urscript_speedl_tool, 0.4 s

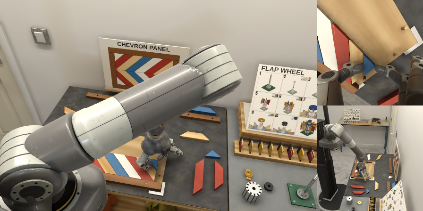R 11 913 626, 2 100 1, 82 -2 58, 27, tips 0 -27 158, 30 113 166, 0 22 160, -30 113 166. Base. Camera 1794, 2 69 73, 100 -3 0

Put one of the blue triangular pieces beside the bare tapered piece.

speedl(in_tool([-0.002, -0.002, -0.002, 0.00, 0.00, 0.00]), a=5)
rq_move(202)
set_thumb([0.000, -0.013, 0.002])
set_index([0.000, 0.000, 0.000])
set_middle([0.000, 0.015, 0.003])
set_ring([0.000, 0.000, 0.000])
set_base([0.000, 0.000, 0.000])
